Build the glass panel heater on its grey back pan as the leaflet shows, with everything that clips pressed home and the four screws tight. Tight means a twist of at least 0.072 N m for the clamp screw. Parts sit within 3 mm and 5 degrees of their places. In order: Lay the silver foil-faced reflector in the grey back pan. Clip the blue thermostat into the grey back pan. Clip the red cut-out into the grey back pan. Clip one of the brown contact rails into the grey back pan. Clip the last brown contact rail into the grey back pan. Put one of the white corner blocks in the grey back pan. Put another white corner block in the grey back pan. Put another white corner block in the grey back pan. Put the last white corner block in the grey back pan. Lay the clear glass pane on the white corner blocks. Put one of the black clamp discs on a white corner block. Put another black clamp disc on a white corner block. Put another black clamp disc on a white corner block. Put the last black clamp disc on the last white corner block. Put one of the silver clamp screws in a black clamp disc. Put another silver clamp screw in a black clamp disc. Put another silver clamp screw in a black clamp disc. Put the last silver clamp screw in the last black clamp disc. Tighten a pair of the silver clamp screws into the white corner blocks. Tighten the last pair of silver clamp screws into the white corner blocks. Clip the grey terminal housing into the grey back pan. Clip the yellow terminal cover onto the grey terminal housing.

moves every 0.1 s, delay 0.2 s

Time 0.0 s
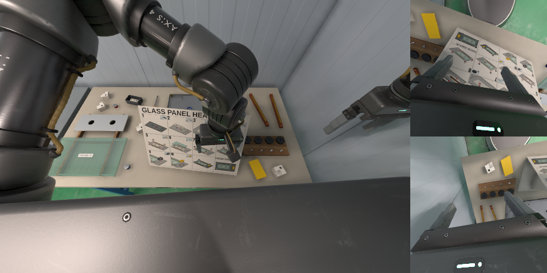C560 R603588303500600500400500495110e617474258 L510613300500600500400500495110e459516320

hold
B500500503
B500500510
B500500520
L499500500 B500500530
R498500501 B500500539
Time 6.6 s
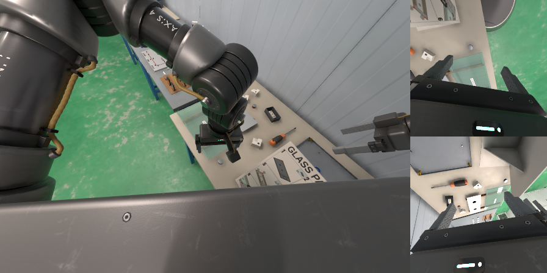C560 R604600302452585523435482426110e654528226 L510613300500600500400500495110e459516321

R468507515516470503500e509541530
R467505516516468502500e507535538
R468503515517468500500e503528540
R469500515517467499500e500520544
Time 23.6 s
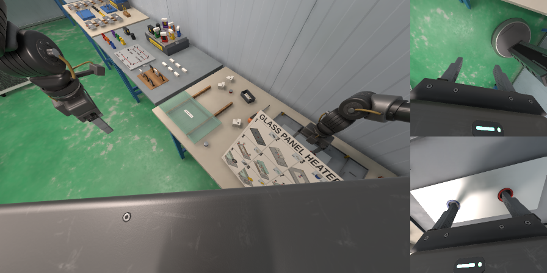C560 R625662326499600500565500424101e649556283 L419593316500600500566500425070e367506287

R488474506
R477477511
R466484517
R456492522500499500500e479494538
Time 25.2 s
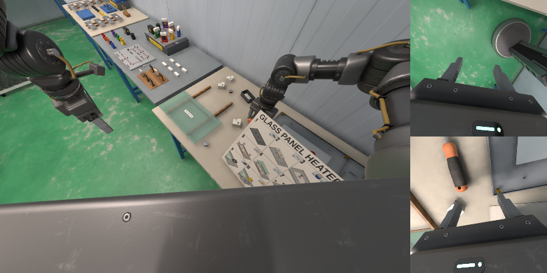C560 R562650356500600500567500426081e605553328 L419593316500600500566500425070e367506287

R440499486500499500496
R442498479
R444499472500499500496
R446499469e456501508
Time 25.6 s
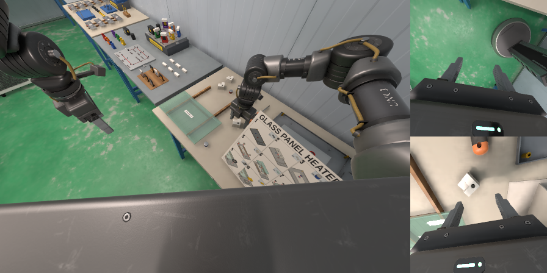C560 R538650353500600500568500427073e588556334 L419594316500600500566500425070e367507288

R448500468500498501496e453494507
R452500470e453492505
R458503472500499500496
R466507478
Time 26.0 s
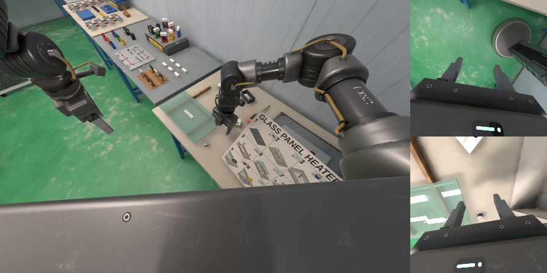C560 R517649342499600500569500428065e570554337 L419594316500600500566500425070e367506288

R475513483500499500496
R483516489
R490517493500500500496
R495515497
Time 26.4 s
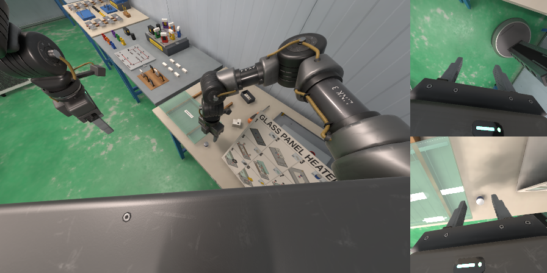C560 R505653334500600500570500429057e559558337 L419594316500600500566500425070e368507288

R498510499500500500496
R500506500
R500502500500500501496
hold
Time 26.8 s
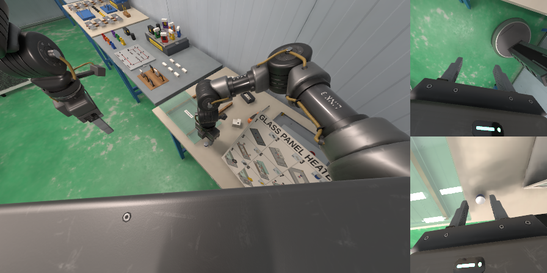C560 R503658333500600500570500429049e557562336 L419594316500600500566500425070e367507288

R500500500500500500496
hold
R500500500500500500496
hold
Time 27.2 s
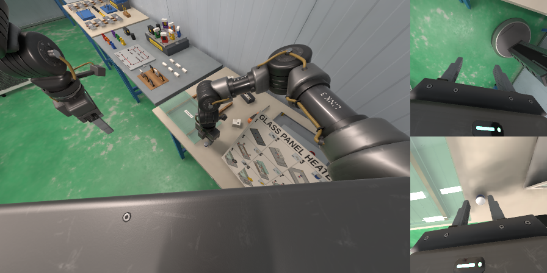C560 R503658333500600500570500429041e557562336 L419594316500600500566500425070e367507288

hold
hold
R498502496
R496504493
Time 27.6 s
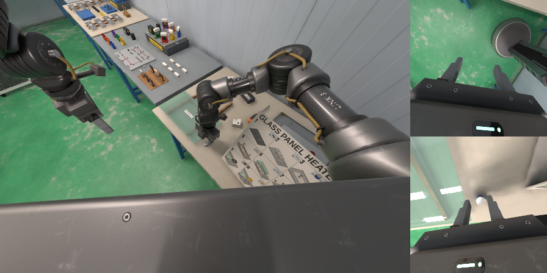C560 R503658333499600500570501429037e557562336 L419594316500600500566500425070e367507288

R496509493
R498512497
R500513499
R501510500500499500500
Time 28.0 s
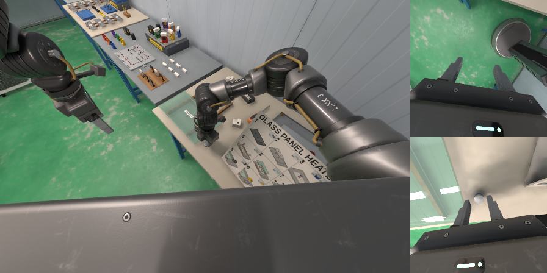C560 R502661331499600500570501428037e556565336 L419594316500600500566500425070e368507288

hold
R500501500
hold
R500500500500500500463
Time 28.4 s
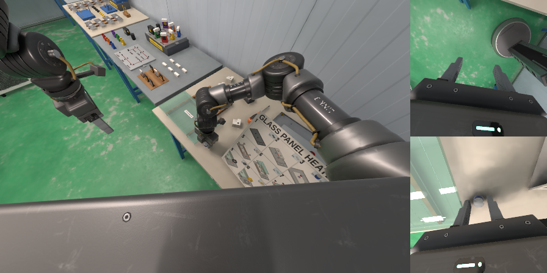C560 R502664331499600500571500429037e555567336 L419594316500600500566500425070e367507288

R500500500
hold
hold
hold
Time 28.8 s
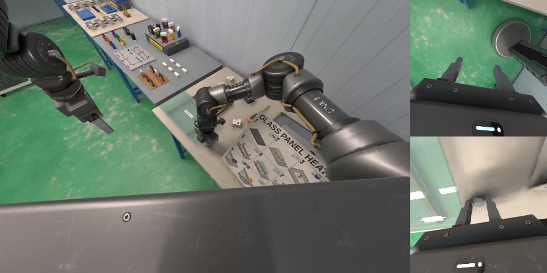C560 R502664331499600500571500429023e555567336 L419594316500600500566500425070e367507288

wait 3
R500497500
R500493500
R501485501
R503478502
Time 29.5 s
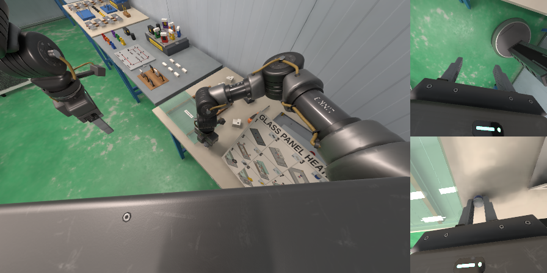C560 R501663331499600500571501429022e556566336 L419594316500600500566500425070e367507288

R508472506
R514471511
R524477520500501500500e525477503
R533485527
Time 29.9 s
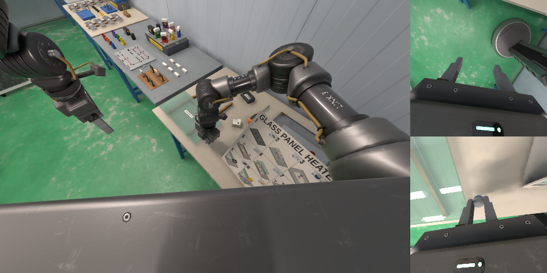C560 R504653333499600500570501429022e560559337 L419594316500600500566500425070e368507288

R541492535
R546497538500501500500
R549500539
R551500538500502500500
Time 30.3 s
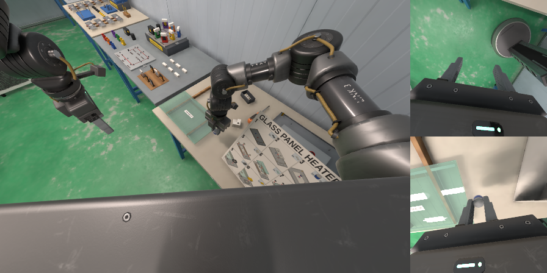C560 R518649345499600500570500428022e573554337 L419594316500600500566500425070e367507288

R553500534
R556500528e538493493
R559500520501501499500
R560500513
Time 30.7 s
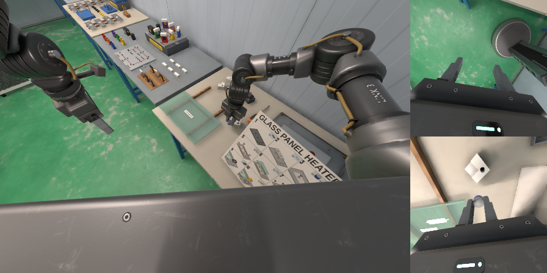C560 R539650358499600500568500427022e588552334 L419594316500600500566500425070e367507288

R562499503500501500500
R563500495500501500500
R562500486500501500500
R561500481e550495472
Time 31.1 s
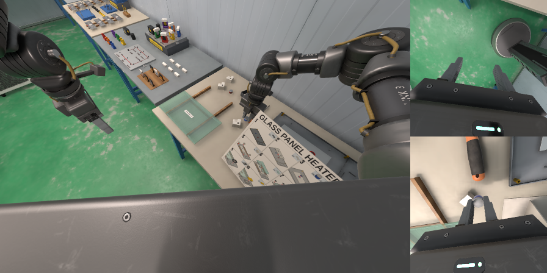C560 R562649360499600500568501426022e605550328 L419594316500600500566500425070e367507287

R559499477500501500500e548494469
R558499475e546495466
R558500475e544496464
R558501475499501499500
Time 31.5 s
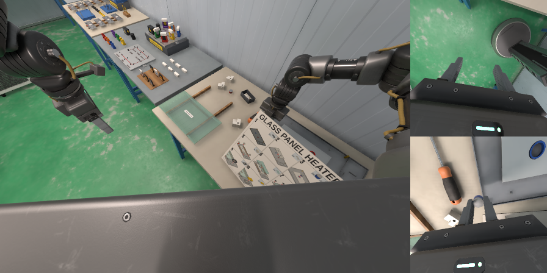C560 R585649352499600501567501426022e624549316 L419594316500600500566500425070e367507288

R554500477
R549502478
R541505482500501500500
R532508486
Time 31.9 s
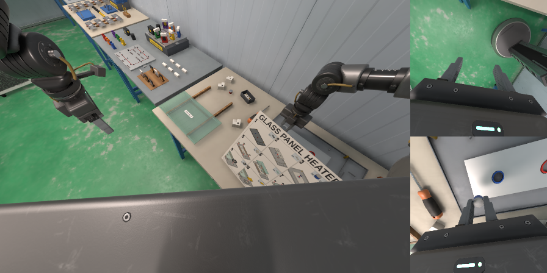C560 R605650342500600500566500425022e637549302 L419594316500600500566500425070e367507288

R521512491
R513513495e507512490 Le500500499
R506511498
R503507499
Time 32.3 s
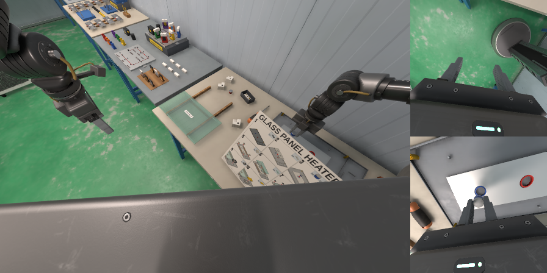C560 R615654338500600500566500424022e642551295 L419594316500600500566500425070e367507288

R501503500
hold
R499500500
hold
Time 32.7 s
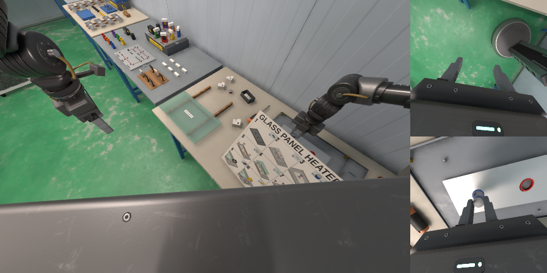C560 R616655338500600500565500424022e643553295 L419594316500600500566500425070e367506288

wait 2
R500503500
R500507500
R500511499500500501500
R499513500
R500511500
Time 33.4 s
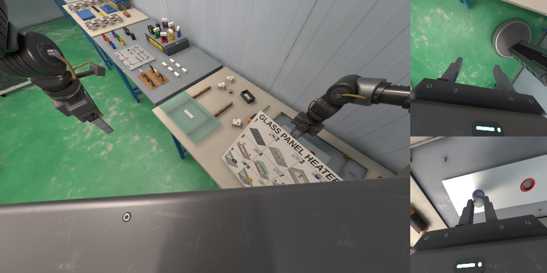C560 R615657338500600500565500424022e643554295 L419594316500600500566500425070e367506288

R500508500
R500505500
R500504500
hold
